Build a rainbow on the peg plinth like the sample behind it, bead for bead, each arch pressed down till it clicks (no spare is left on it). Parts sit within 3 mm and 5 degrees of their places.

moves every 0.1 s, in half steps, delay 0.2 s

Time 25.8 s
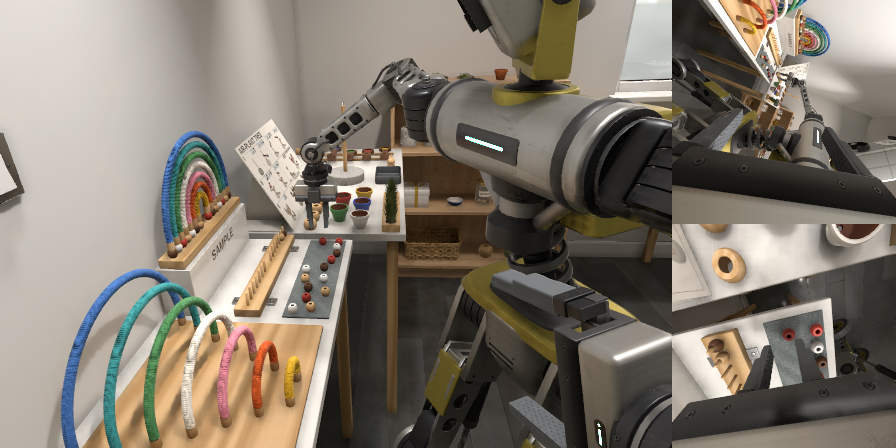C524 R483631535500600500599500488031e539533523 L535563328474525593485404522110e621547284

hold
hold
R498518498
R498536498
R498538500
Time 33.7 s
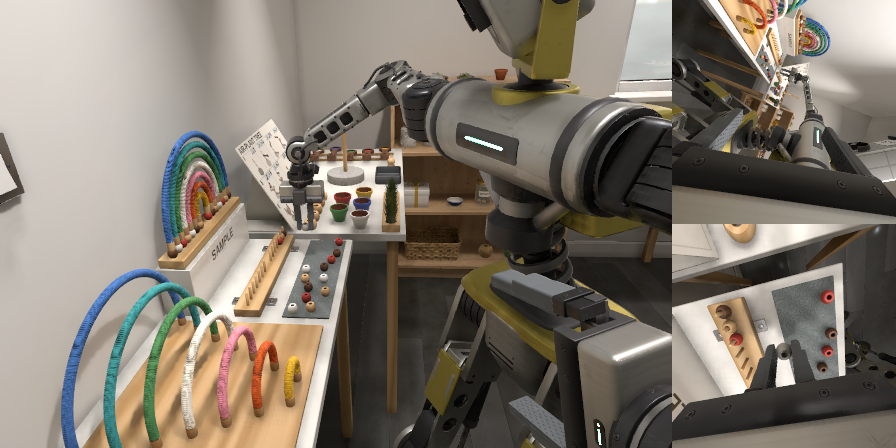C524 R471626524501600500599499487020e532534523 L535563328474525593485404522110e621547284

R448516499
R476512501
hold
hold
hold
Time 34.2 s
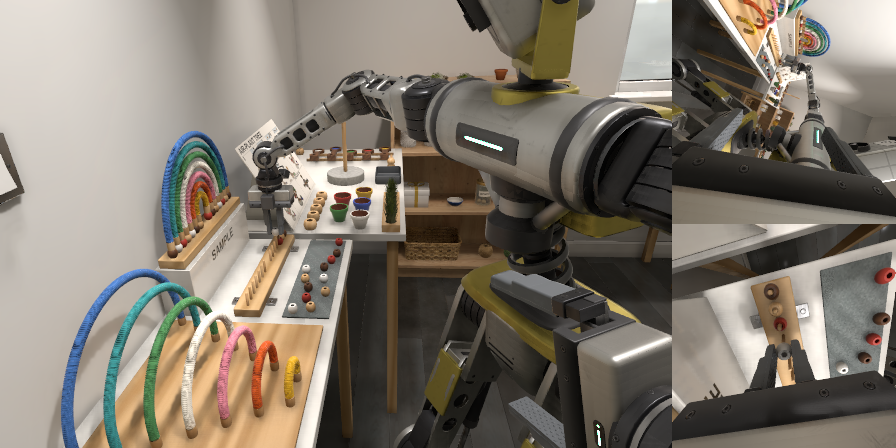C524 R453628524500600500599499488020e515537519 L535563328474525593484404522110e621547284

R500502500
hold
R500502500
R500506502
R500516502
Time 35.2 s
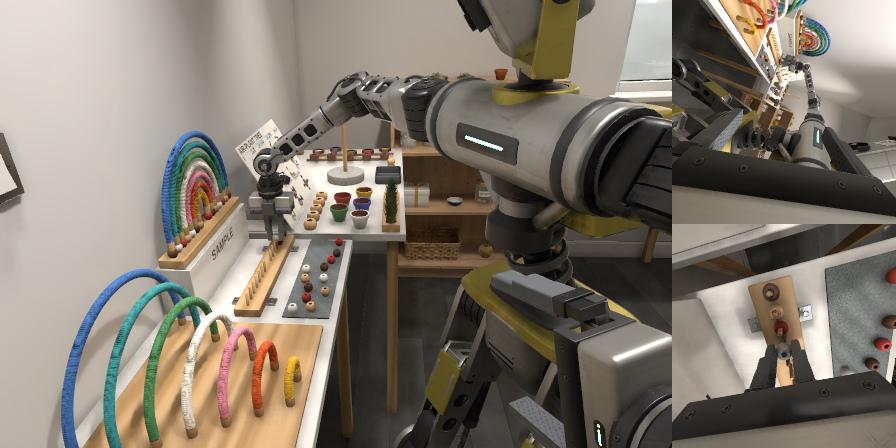C524 R453634524500600500599500488020e512538518 L535563328474525593484404522110e621547284

hold
hold
R500488500
R500466500
R504450492
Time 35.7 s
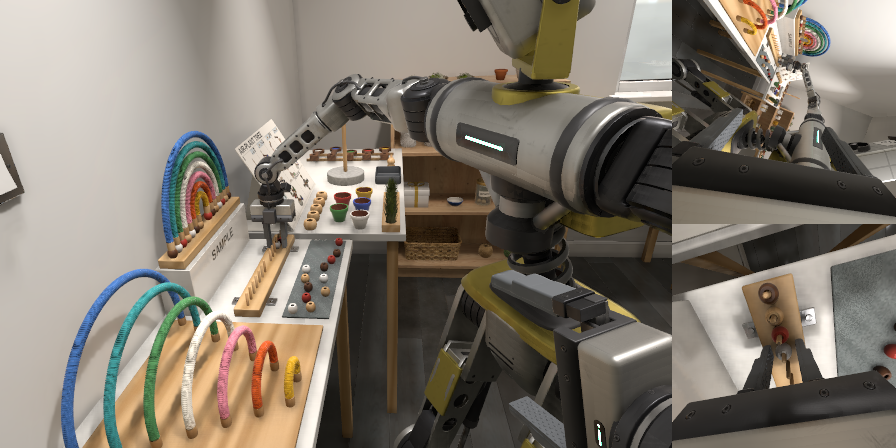C524 R453638524500600500599500488031e509539517 L535563328474525593484404522110e621547284

R511446481
R520460463
R533480442e537494512
R542494424e535496512
R546498416e530498509
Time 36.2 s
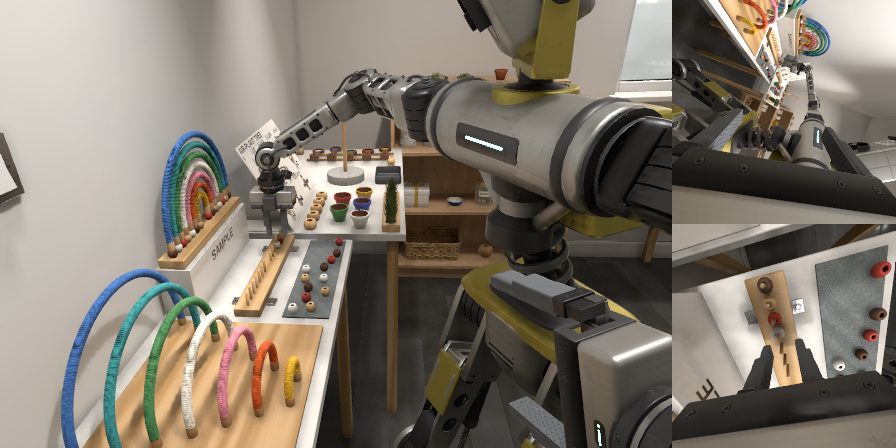C524 R455627520500600500599500487031e518536520 L535563328474525593484404522110e621547284

R548502416e522496505
R548502416e514496503
R546508418e504498500
R542520424
R533532442
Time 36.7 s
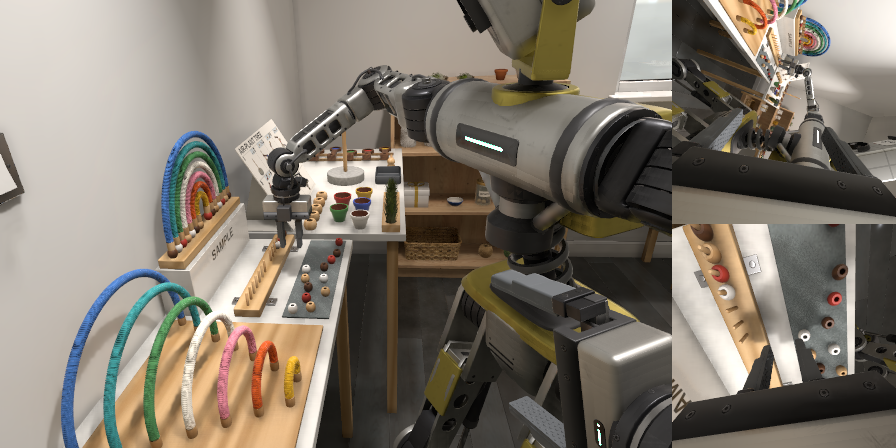C524 R467627498500600500599500488031e525535522 L535563328474525593484404522110e621548284

R520540467
R509534486
hold
hold
R500500500
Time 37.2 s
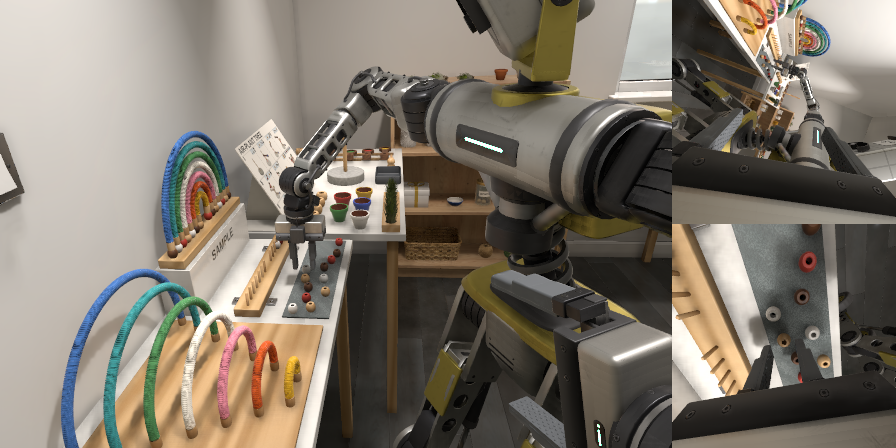C524 R475634485500600500599500488031e520536521 L535563328474525593484404522110e621548284

hold
R500510500
R500528500
R500536500
R500534500
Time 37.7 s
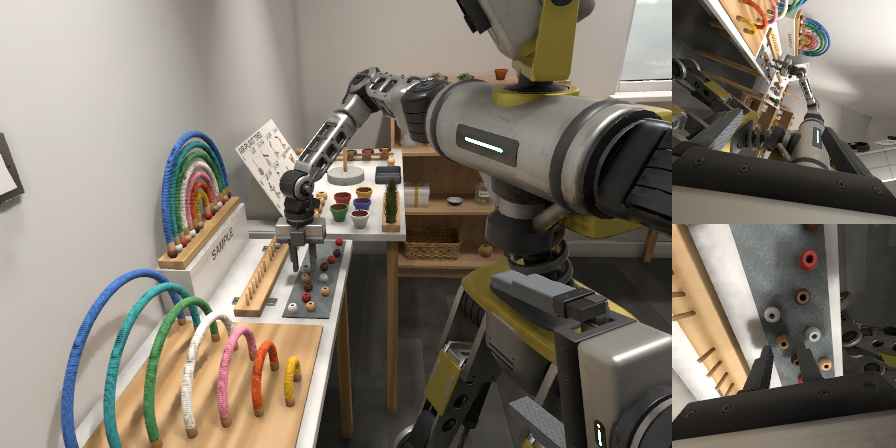C524 R475636485500600500599500488031e520536521 L535563328474525593484404522110e621548284

R498524500
hold
hold
R502500500500500500483
hold
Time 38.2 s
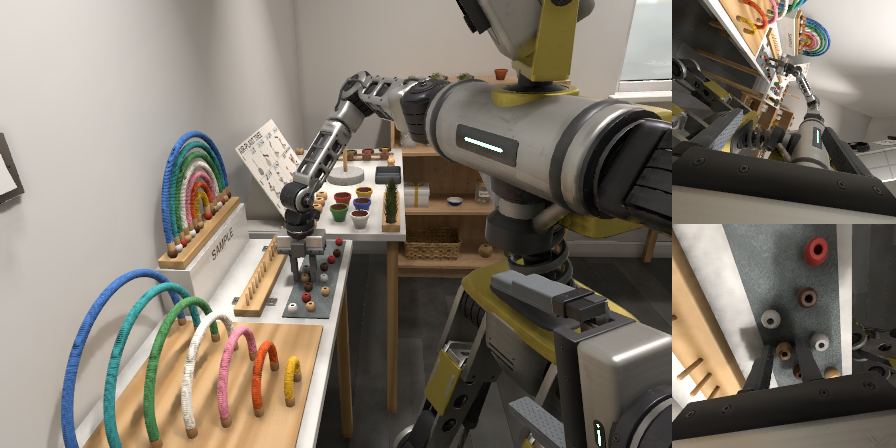C524 R474643485500600500599500488031e515538519 L535563328474525593484404522110e621548284

hold
hold
R500496500500500500494
R500476502
R498450504
R491432512
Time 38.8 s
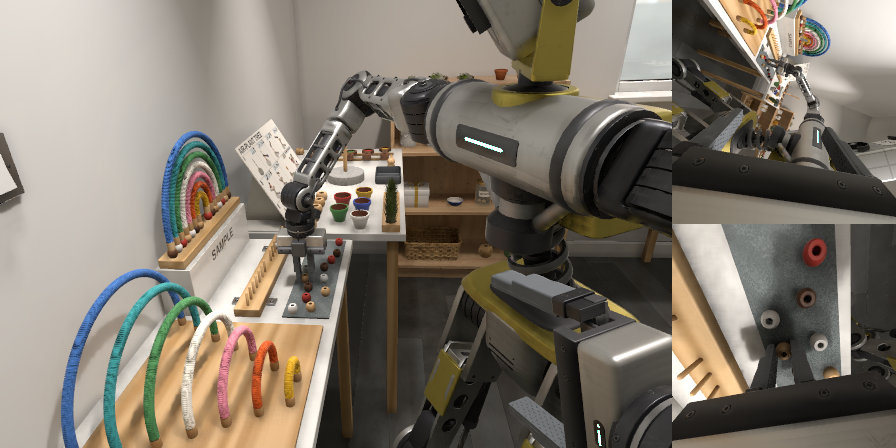C524 R475642485500600500599500488019e515538519 L535563328474525593484404522110e621548284

R483430525
R468450546e528498509
R455474564e510506502
R446490575
R444498583
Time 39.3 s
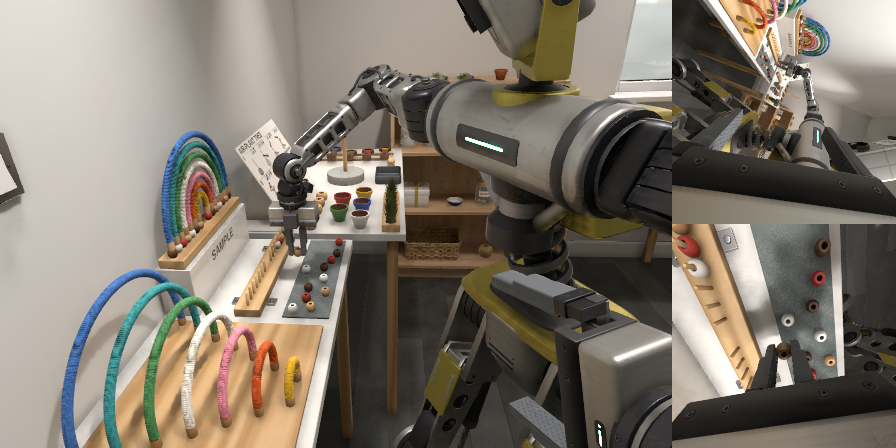C524 R469627493500600500599500488019e524535522 L535563328474525593485404522110e621548284

R444500583
R446502579
R457510562
R470516543
R485512521
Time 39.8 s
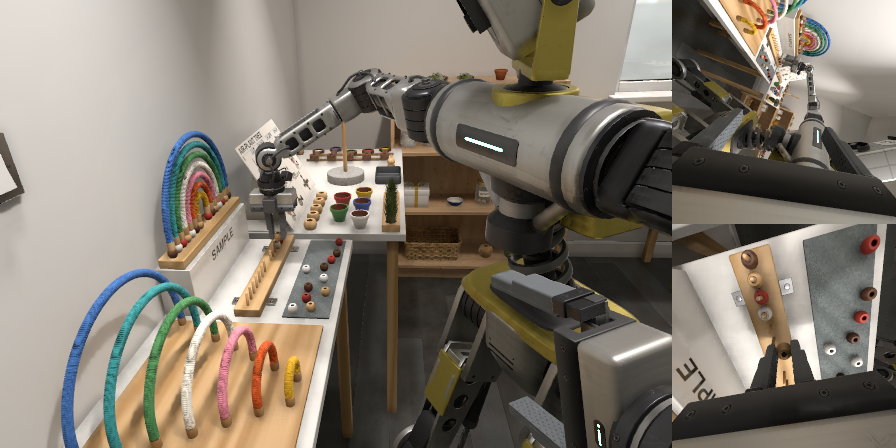C524 R455626514501600499599499488019e519537520 L535563328474525593484404522110e621548284

hold
hold
hold
hold
R500506500
R500512500
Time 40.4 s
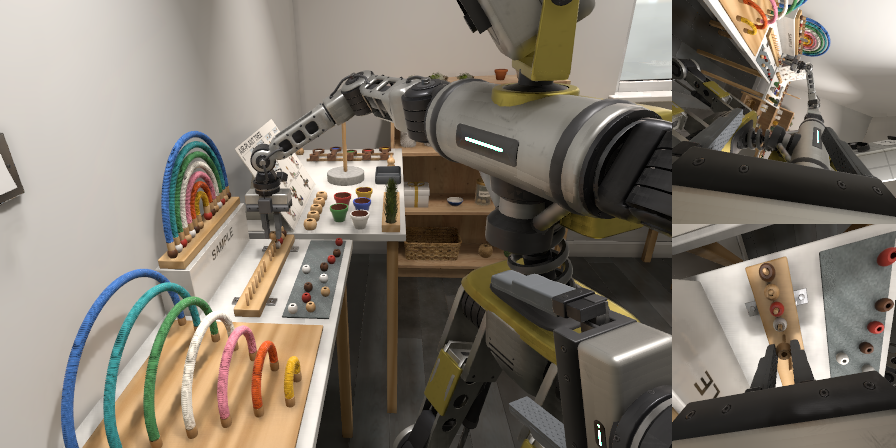C524 R452628518500600500599500488019e515538519 L535563328474525593484404522110e621548284

R500520500
R500530500
R500540500
R500540500500500500512
R500526500
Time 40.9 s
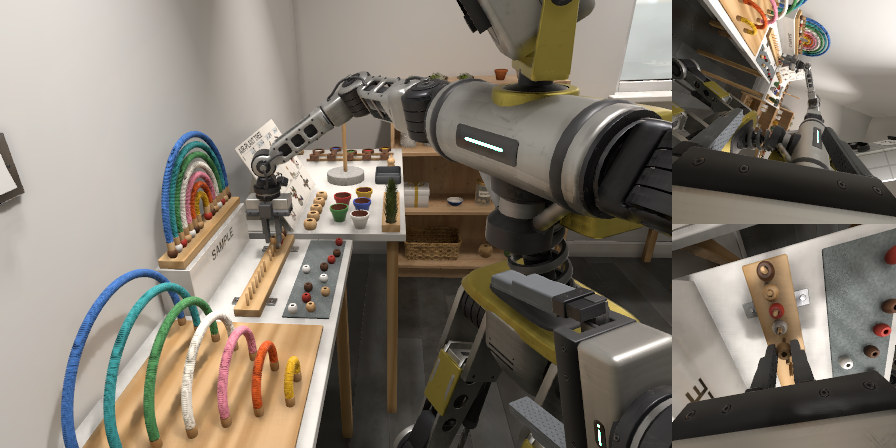C524 R452633518500600500599500488019e512538518 L535563328474525593484404522110e621548284

hold
hold
R500496500
R500472500
R504448498
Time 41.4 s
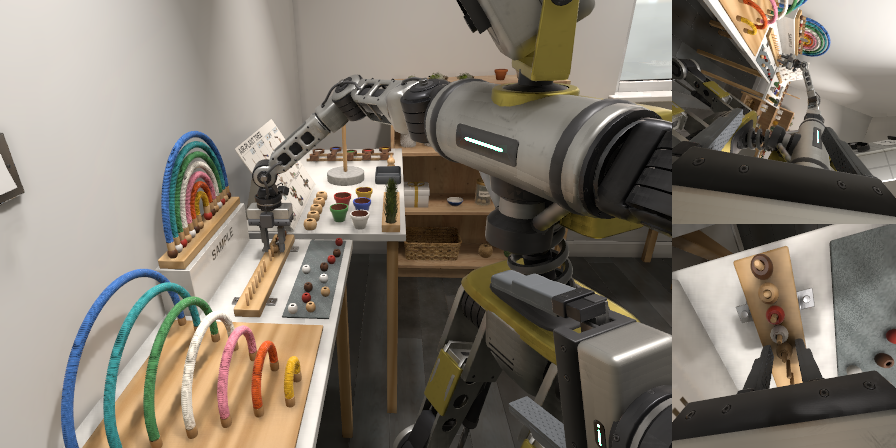C524 R452638518500600500599500488031e509540517 L535563328474525593484404522110e621548284

R522444499
R546456498
R574476498e579486524
R596492495500500500500e589484518
R608500493e593480513
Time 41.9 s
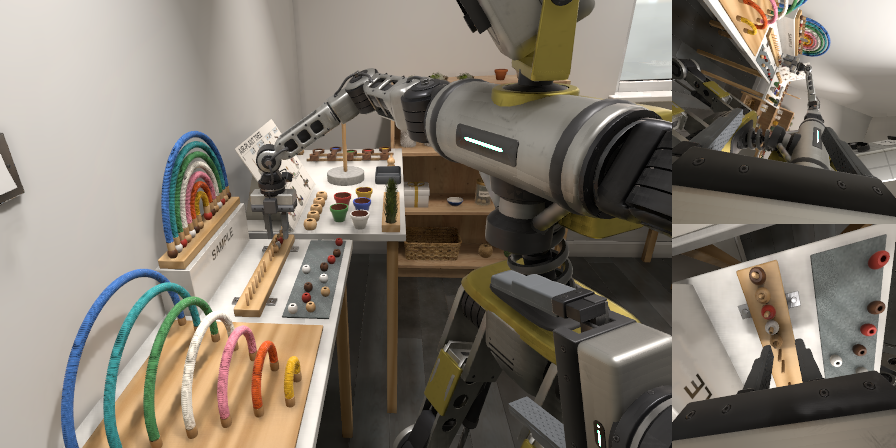C524 R457628518500600500599500488031e519536520 L535563328474525593484404522110e621548284

R610502495e594478507
R604510495
R594522495
R566536497
R534542500
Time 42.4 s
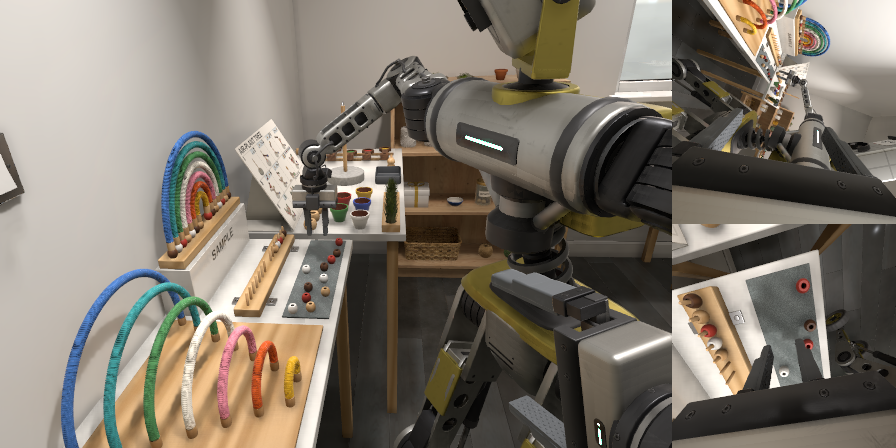C524 R485627517500600500599500488031e544531523 L535563328474525593485404522110e621547284

R512530501
hold
hold
hold
R498518500e490510502
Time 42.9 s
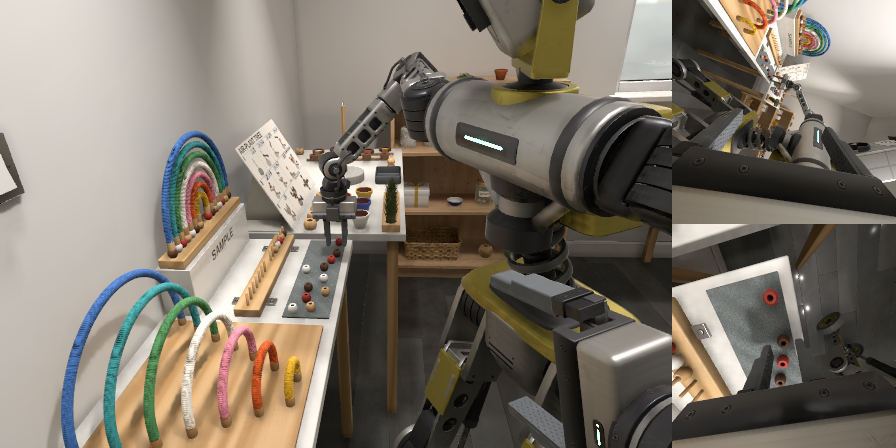C524 R494635516500600500599500488031e546530523 L535563328474525593484404522110e621547284

R498536500e480516503
R498538500e476516503 Le500504500
R500530500
R502518500
hold
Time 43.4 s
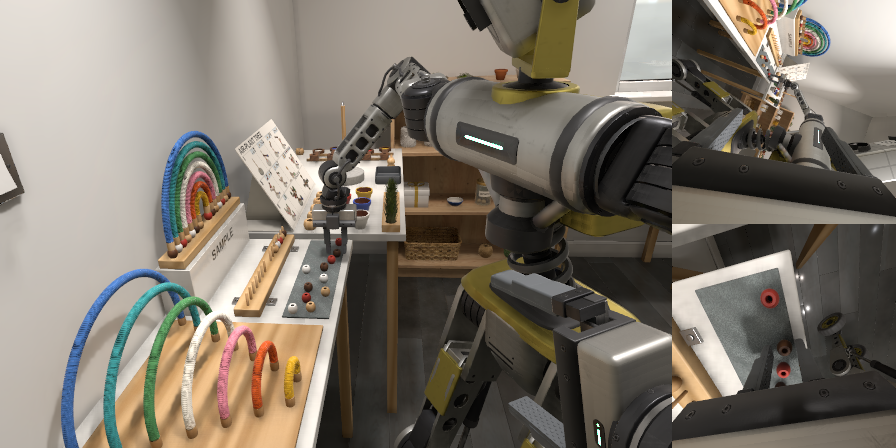C524 R494641516500600500599500488031e542532523 L535564328474525593484404522110e621547284

hold
R498500500500500500484
hold
R500500500
hold
R500494500
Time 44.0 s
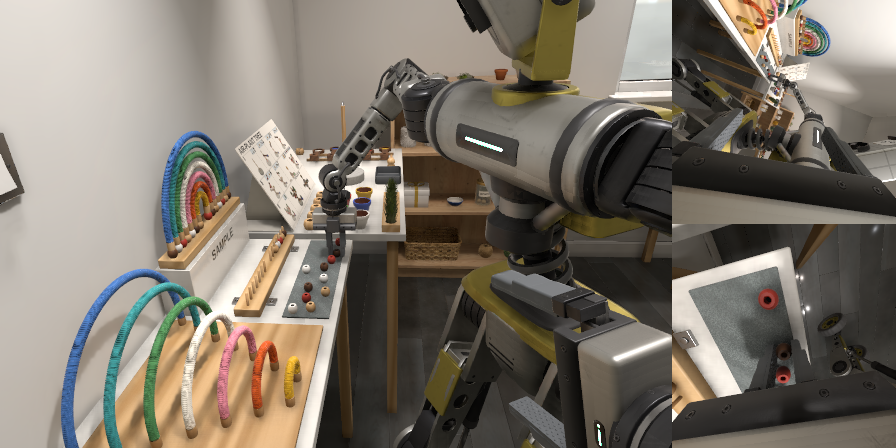C524 R494643516500600500599500488021e540533523 L535563328474525593484404522110e621548284

R500472500500500500493
R498448500
R484432497500500500504
R464430496e516490499
R436452493e480508501
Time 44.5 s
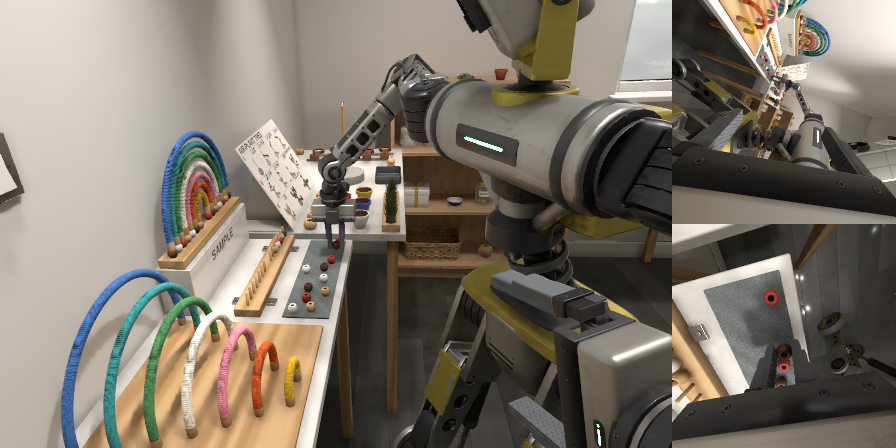C524 R494635516500600500599500487021e544531523 L535563328474525593484404522110e621548284

R412476492e444520503 Le500502500
R398492489e418524500
R392498491e408520496
R396504491e410524490
R400502491e415520482
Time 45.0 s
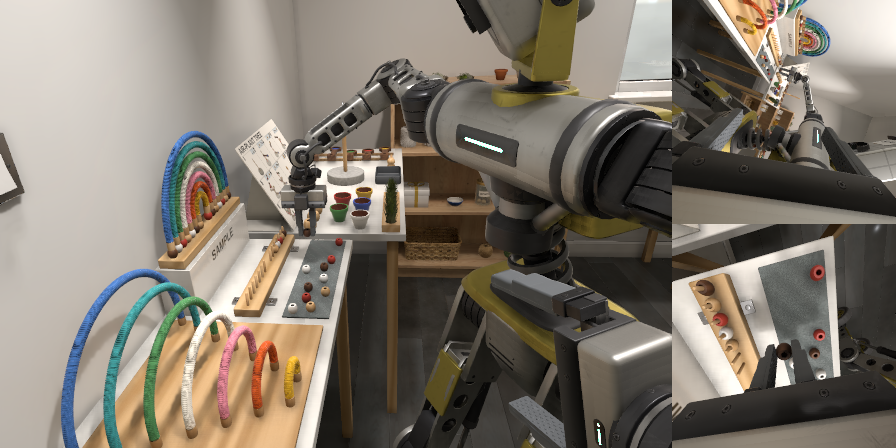C524 R473626514500600500599500488021e536533523 L535563328474525593484404522110e621548284

R420510492
R446516493
R474512499
hold
hold
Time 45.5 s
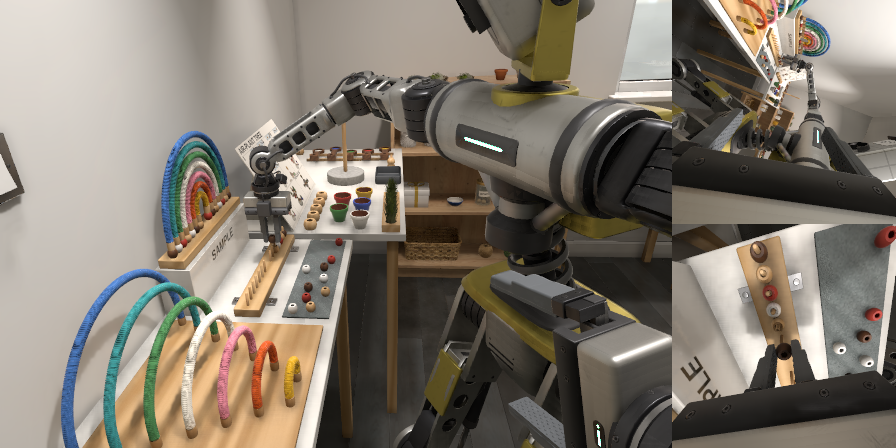C524 R452628512500600500599500488021e515538519 L535563328474525593484404522110e621548284

hold
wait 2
R500506500
R500512500
R500522500
R500530500
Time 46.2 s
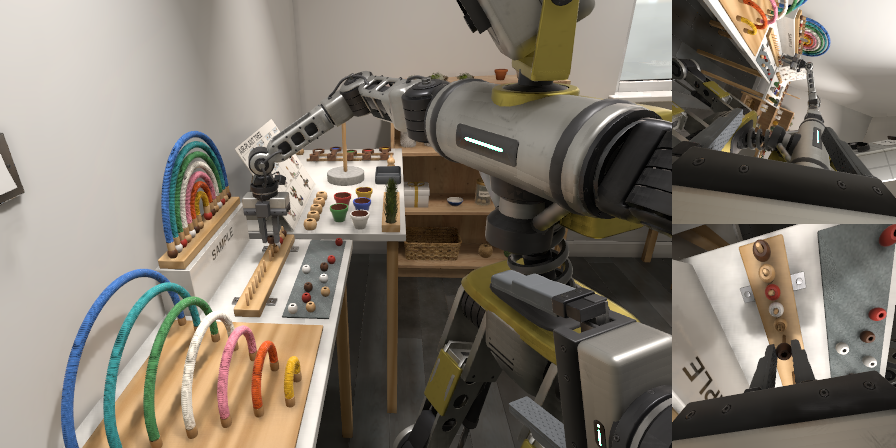C524 R451629512500600500599500488021e514538519 L535563328474525593484404522110e621548284

R500538498
R500540500500500500510
R500526500
hold
R500500500
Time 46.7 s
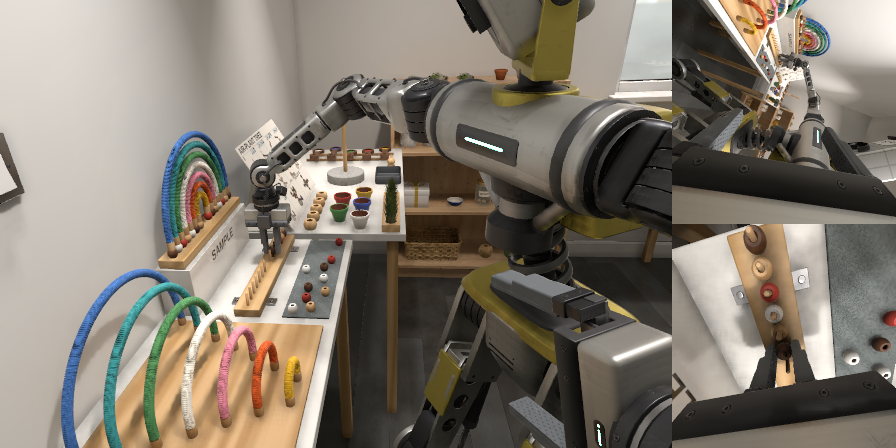C524 R451637512500600500599500488030e509540517 L535563328474525593484404522110e621548284

R500496500
R500474500
R504450500
R520444497
R540454496
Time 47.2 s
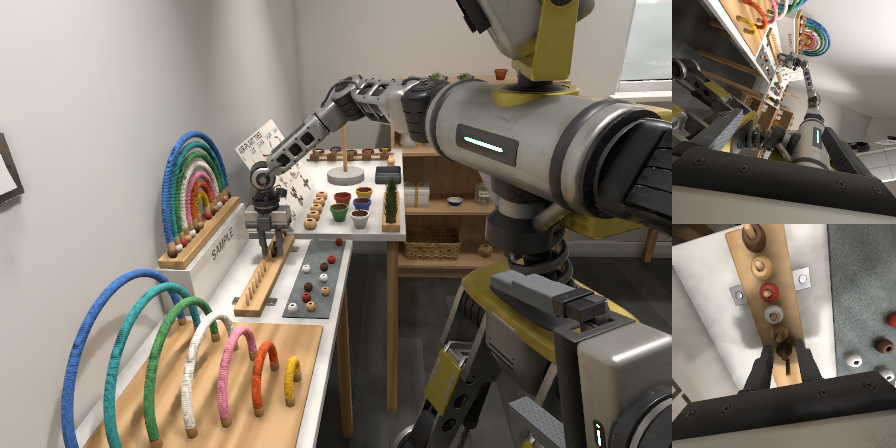C524 R451636512500600500599500488031e510539517 L535563328474525593484404522110e621548284

R566474493
R589492490e583486522
R603500487
R605502485
R601512489
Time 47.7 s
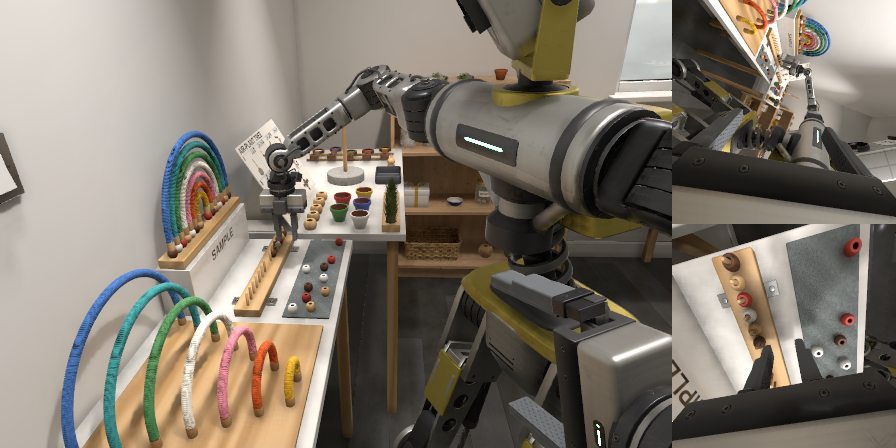C524 R465626511500600500599500488031e527535522 L535563328474525593484404522110e621548284

R589524490e554486499
R560536493 Le500500500
R532540496e496506500
R510528498
hold
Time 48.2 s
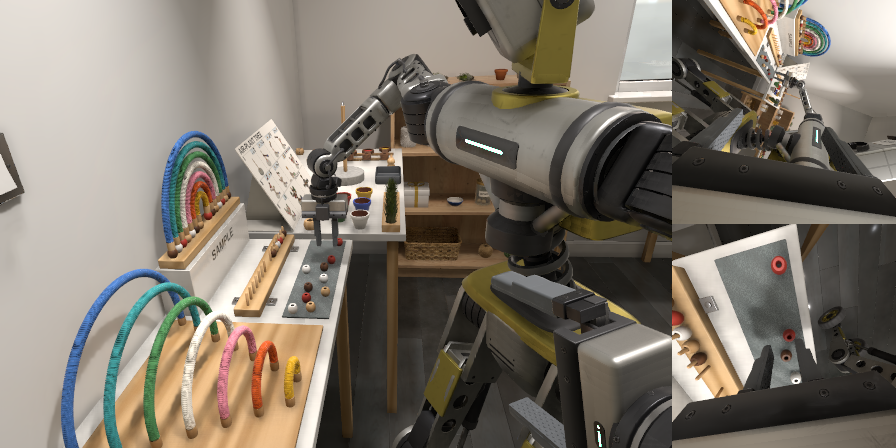C524 R489631508500600500599500488031e543530523 L535563328474525593484404522110e621548284

hold
hold
R500518500
R500536500
R500540500
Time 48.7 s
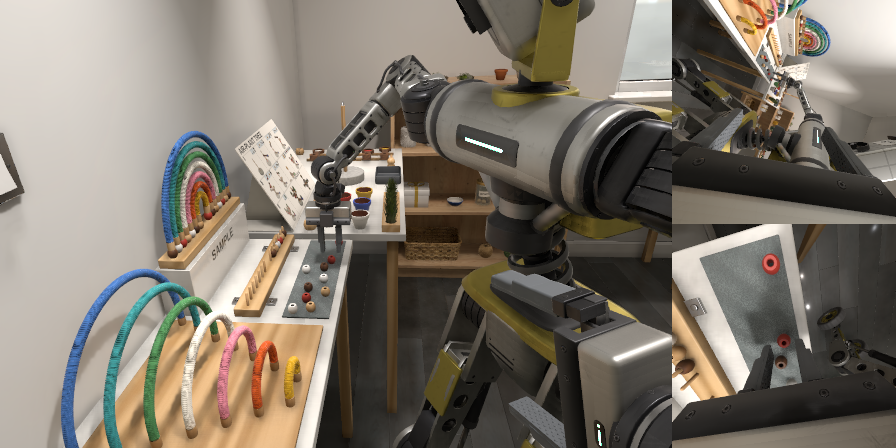C524 R490635507500600500599500488031e542531523 L535563328474525593484404522110e621548284

R500530500
R500516500
hold
hold
R500500500500500500484
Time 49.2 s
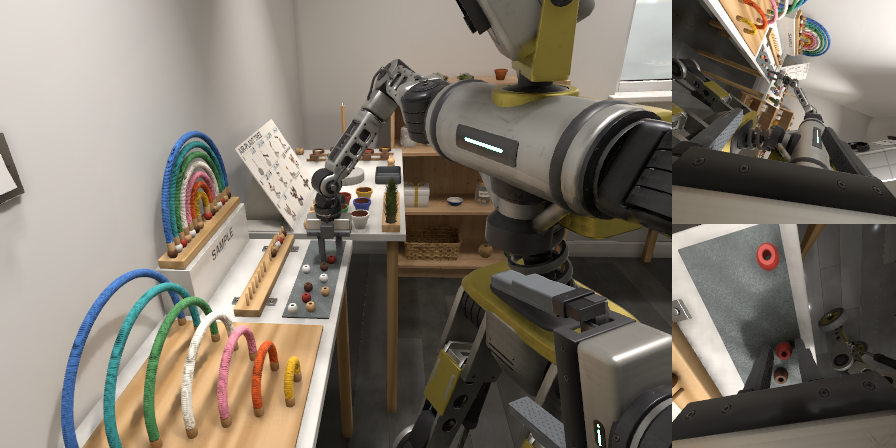C524 R490643507500600500599500488031e535533523 L535563328474525593484404522110e621548284

hold
hold
hold
R500496500
R500474500500500500493
R498450500500500500504
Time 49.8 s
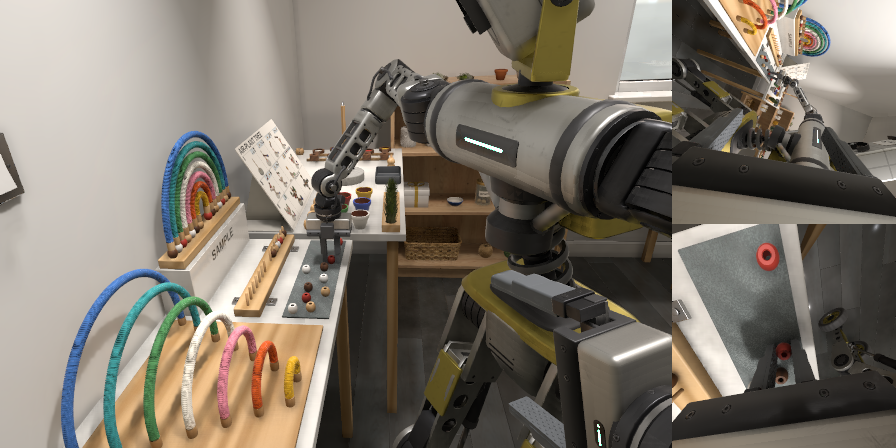C524 R490643507500600500599500488021e535533523 L535563328474525593484404522110e621548284

R486434499e540490500
R468432498e524498499
R444450497
R422472498
R404490497
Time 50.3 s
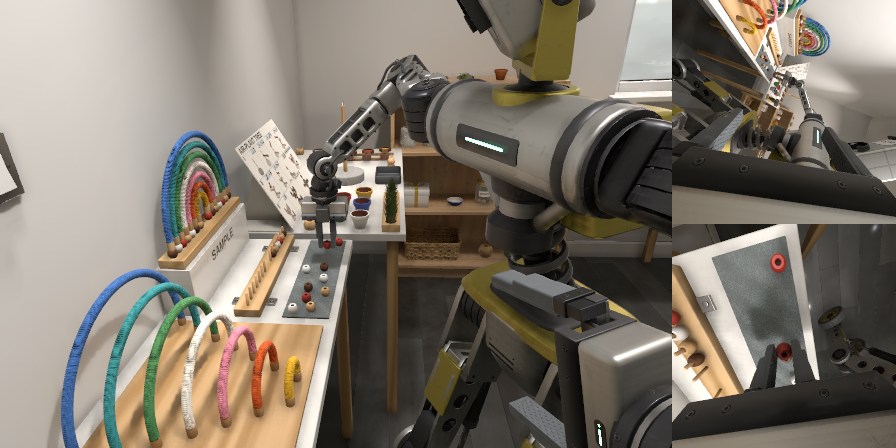C524 R487630507500600500599500488021e542531523 L535563328474525593484404522110e621548284

R398498497
R398500497
R404502497
R426510496
R450518498
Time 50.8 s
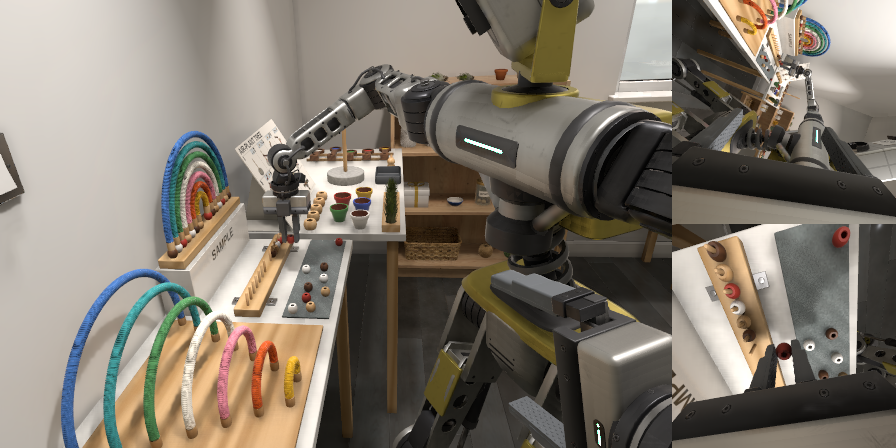C524 R462626507501600500599499488021e523536522 L535563328474525593484404522110e621548284

R476514501
hold
hold
hold
hold
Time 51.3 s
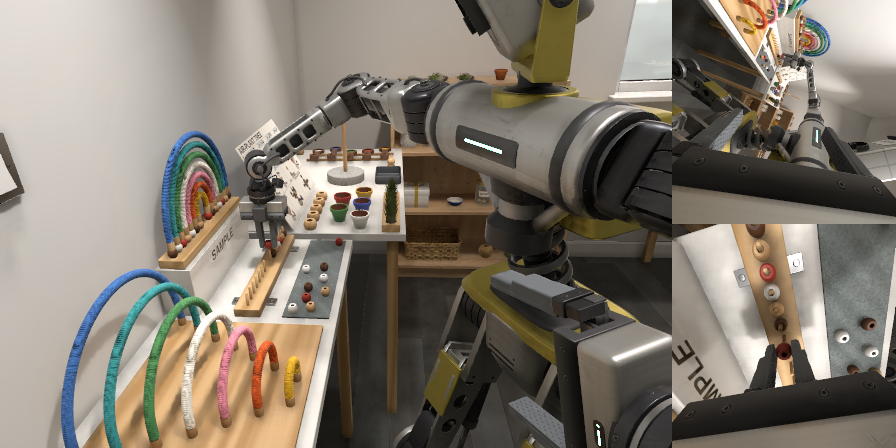C524 R451629506500600500599500488021e512538518 L535563328474525593484404522110e621548284

hold
R500504500
R498510500
R498520500
R500530500
R500538498
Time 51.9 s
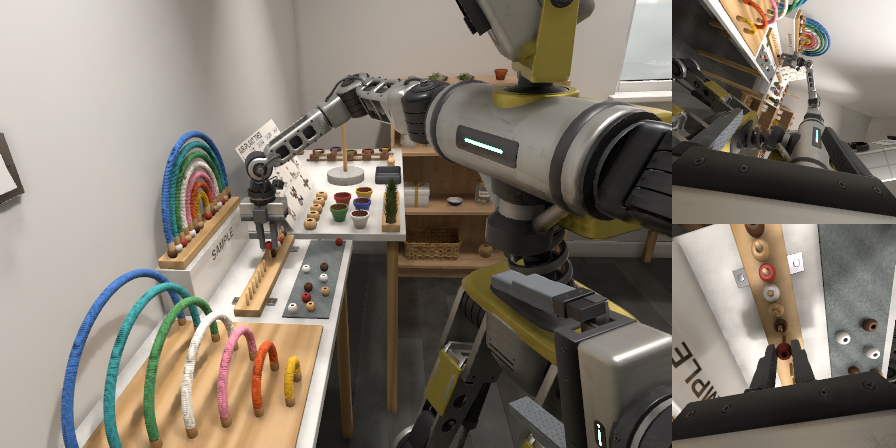C524 R451630506500600500599500488021e512539518 L535563328474525593484404522110e621548284

R500540500500500500510
R500526500
hold
hold
R500496500
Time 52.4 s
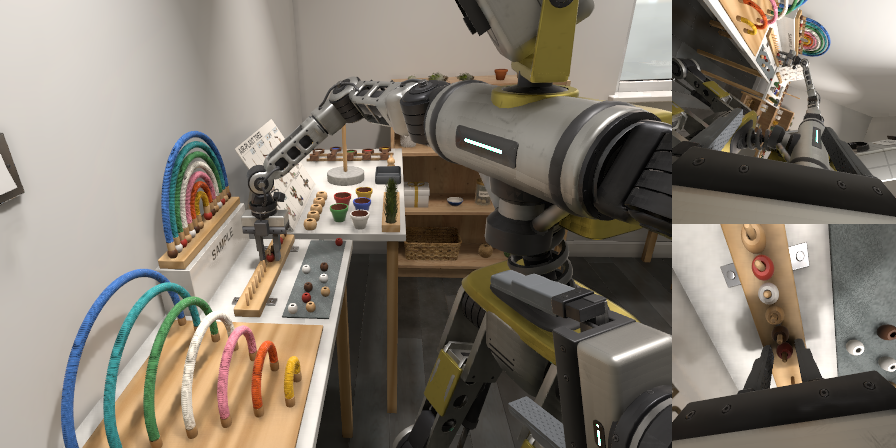C524 R451638506500600500599500488031e508541516 L535563328474525593484404522110e621548284

R500474500
R502450496
R515444487
R529454471
R548474450
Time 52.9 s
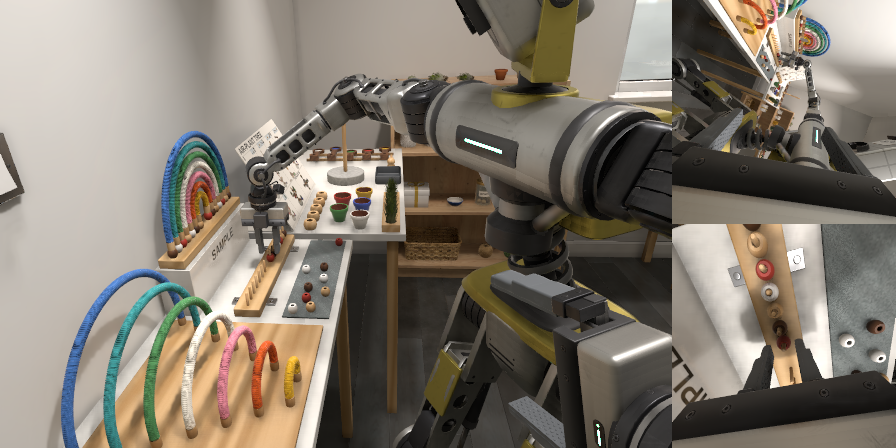C524 R451631506500600500599500488031e511539517 L535563328474525593484404522110e621548284

R565492435500500500500
R576500428e535496512 Le500498500
R576500426e530500509
R576500424
R576504424
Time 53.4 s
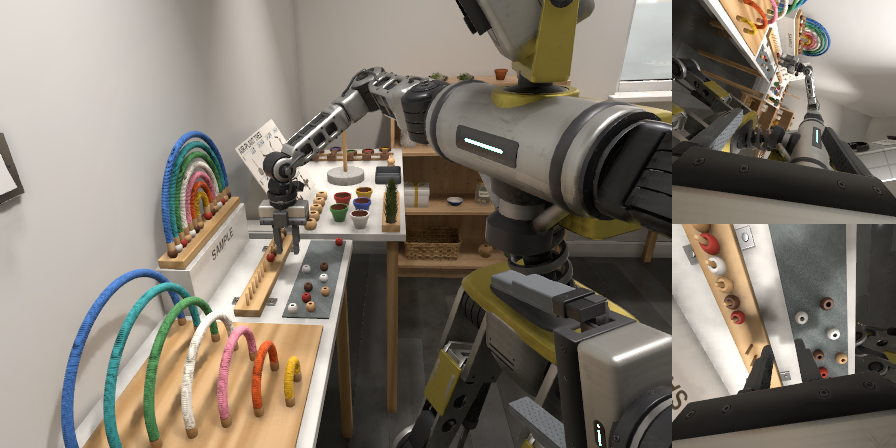C524 R467626490500600500599500488031e521536521 L535563328474525593484404522110e621548284

R574512430
R565524437
R544536456
R521542477
R508528492
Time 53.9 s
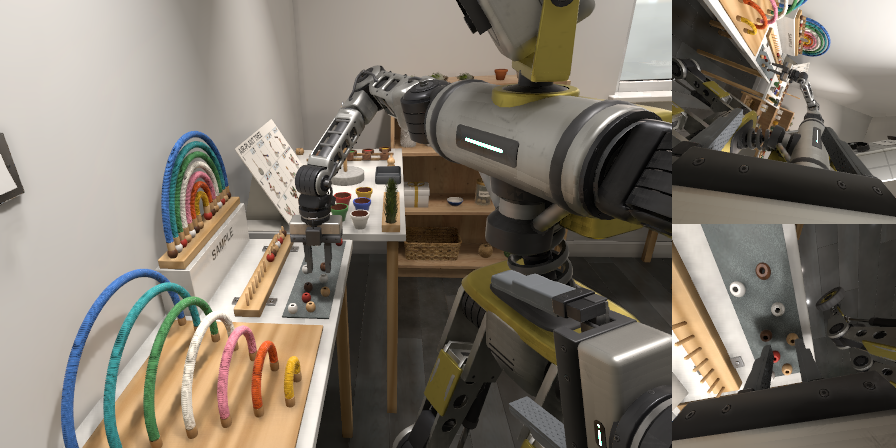C524 R486630472500600500599500488031e522536521 L535563328474525593484404522110e621548284

hold
hold
hold
hold
hold
R498518500
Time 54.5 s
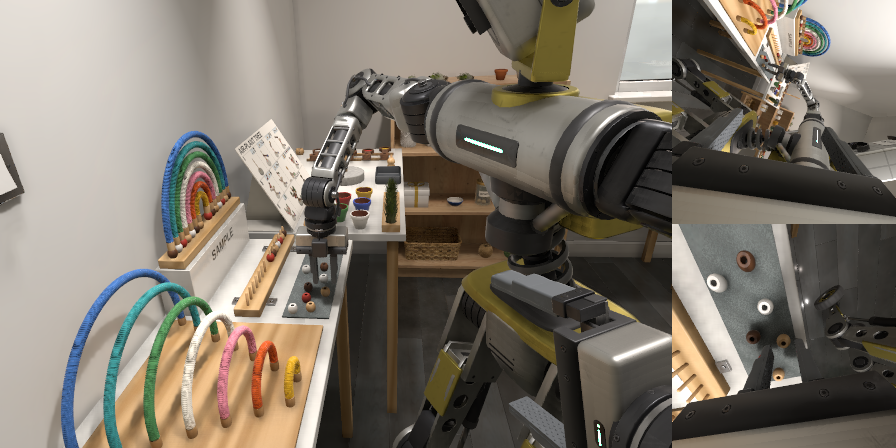C524 R487635470500600500599500488031e517537520 L535563328474525593484404522110e621548284

R498536498
R500540498
R502530500
R500516500
hold
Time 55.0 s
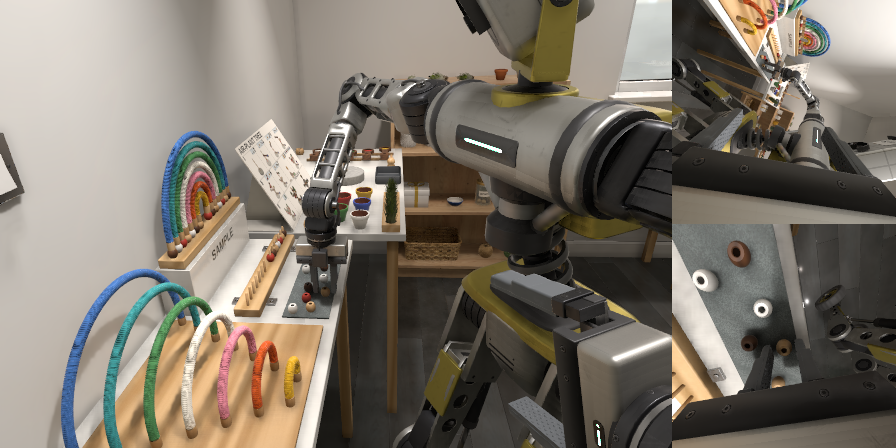C524 R487641470500600500599500488031e513539518 L535563328474525593484404522110e621548284

hold
R502500500500500500484
hold
hold
hold
R500496502
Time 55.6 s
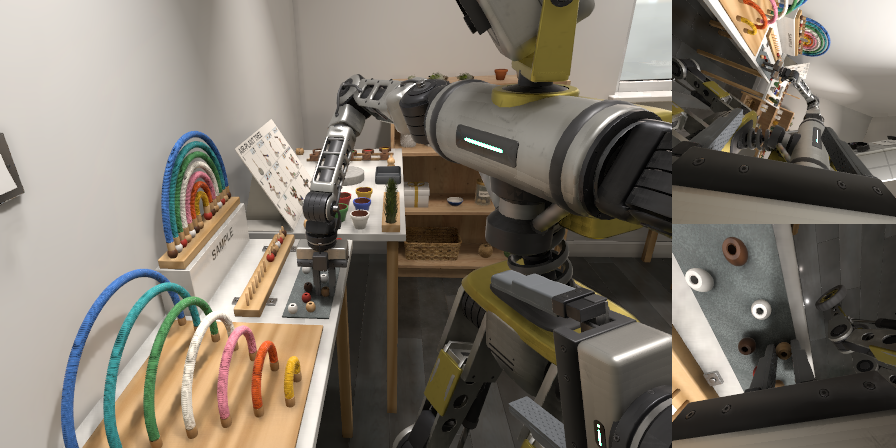C524 R487643470500600500599500488020e512540518 L535563328474525593484404522110e621548284

R498472502500500500494
R496446502
R484430509
R465428520
R442452533e524498507 Le500498500
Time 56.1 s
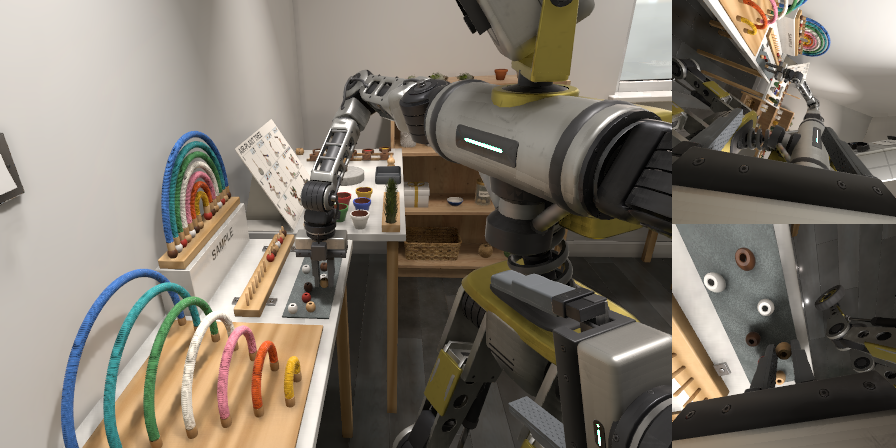C524 R487635470500600500599500488020e516538519 L535563328474525593484404522110e621548284

R422478546
R409494554
R405500555
R407500554
R411502552
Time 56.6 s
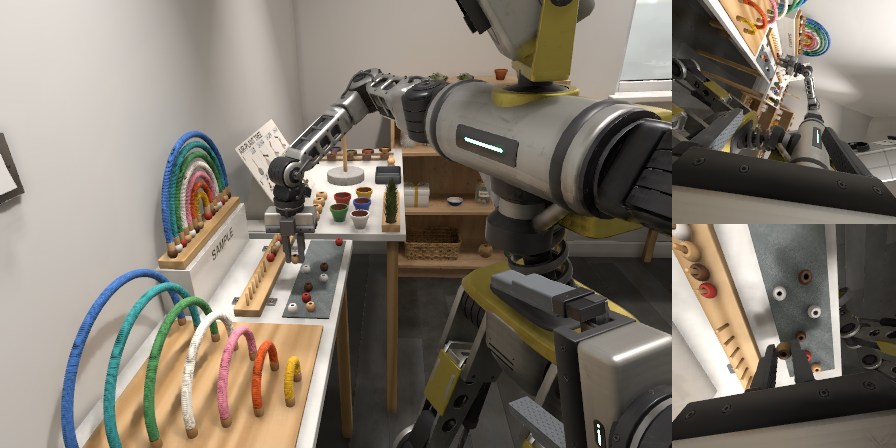C524 R468626481500600500599500488020e519537520 L535563328474525593484404522110e621548284

R430510543
R453516528
R477512515
hold
R500502500
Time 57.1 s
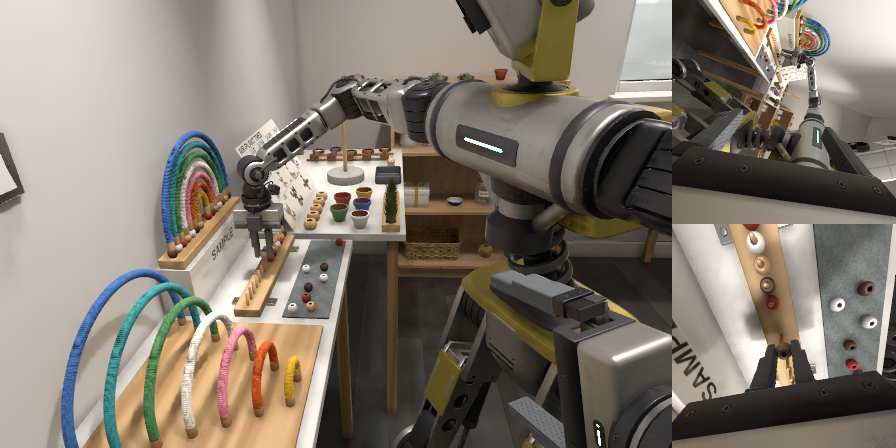C524 R449628492500600500599500488020e509539516 L535563328474525593484404522110e621548284

hold
hold
R500504500
R500510498
R500520498
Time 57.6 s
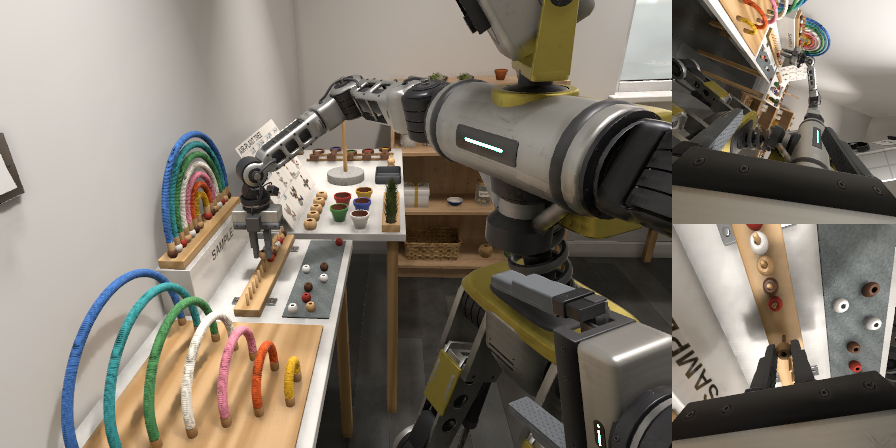C524 R449629492500600500599500488020e508539516 L535563328474525593484404522110e621548284

R500530500
R500540500
R500540500500500500511
R500526500
hold
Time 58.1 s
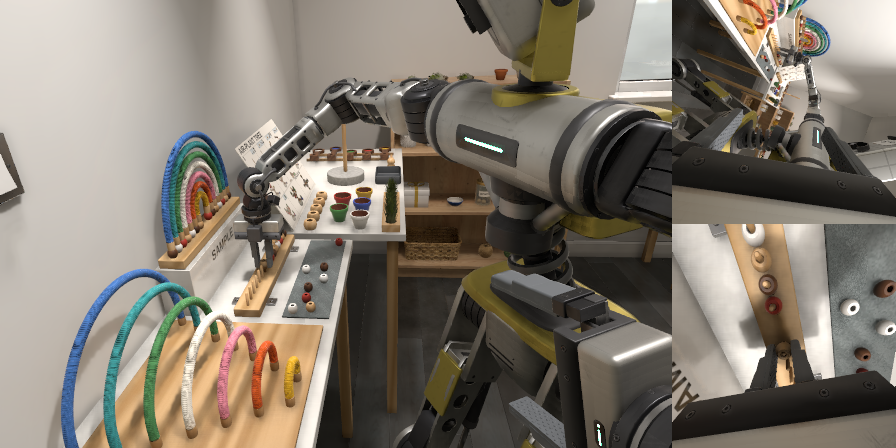C524 R449636492500600500599500488020e505541515 L535563328474525593484404522110e621548284

hold
R500496500
R500474500
R502452500
R518446503
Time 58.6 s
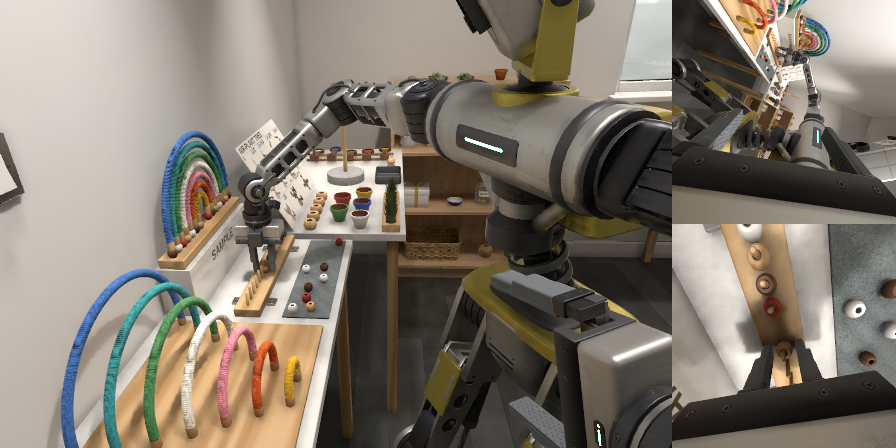C524 R449638492500600500599500488031e504542514 L535563328474525593484404522110e621548284

R536452506
R563472513
R585490516e577486528 Le500498500
R599500517e587486524
R599504515e585484518
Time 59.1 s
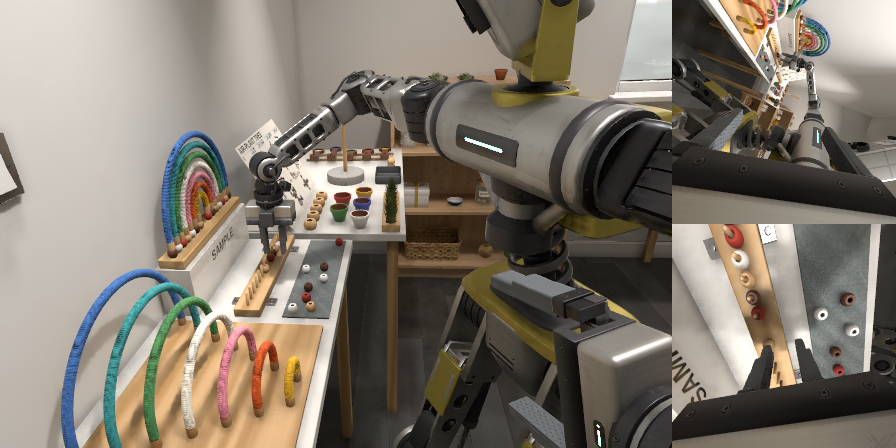C524 R459626494500600500599500488031e515537519 L535563328474525593484404522110e621547284

R595514517e576482512
R583524514
R558536509
R530540505
R510526502
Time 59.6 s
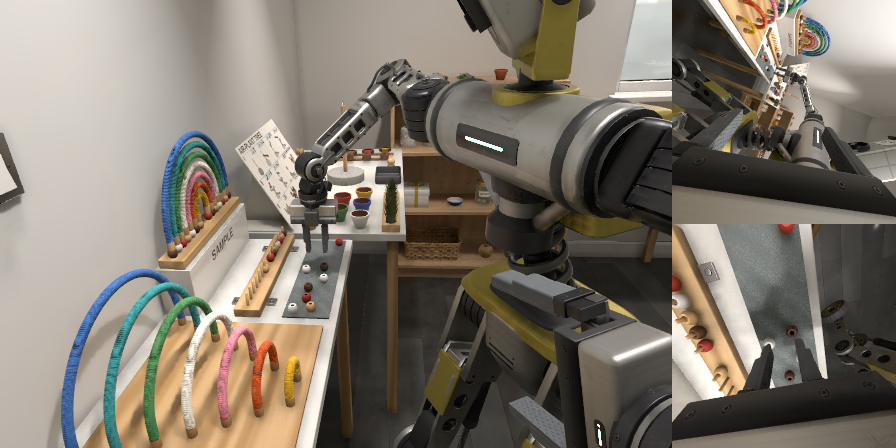C524 R484630498500600500599500488031e536533523 L535563328474525593485404522110e621547284

hold
R500500500
hold
R498504500
R498518500
R500534500
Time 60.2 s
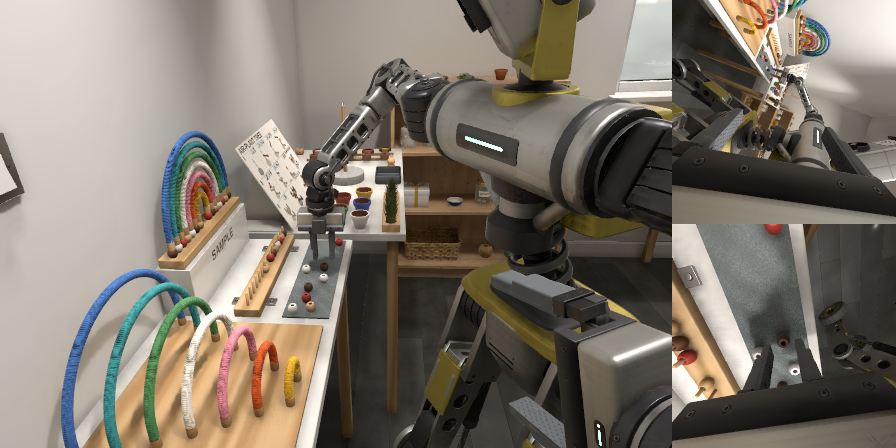C524 R486635498500600500599500488031e535533523 L535563328474525593484404522110e621547284

R500538500
R500530500
R500516500
hold
hold
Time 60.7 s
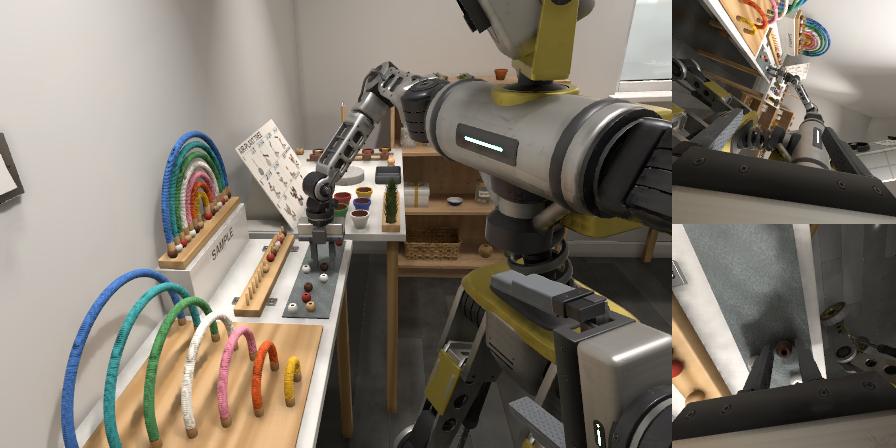C524 R486642498500600500599500488031e529534523 L535563328474525593484404522110e621547284

R500500500500500500484
hold
hold
hold
R500496500
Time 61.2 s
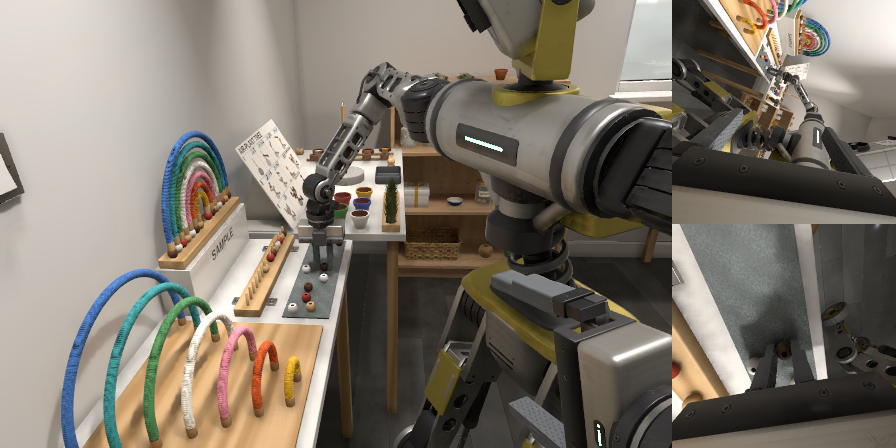C524 R486643498500600500599500488020e528534523 L535563328474525593484404522110e621547284

R500476500500500500494
R498452498e538496504
R486434495
R470428491
R447448483
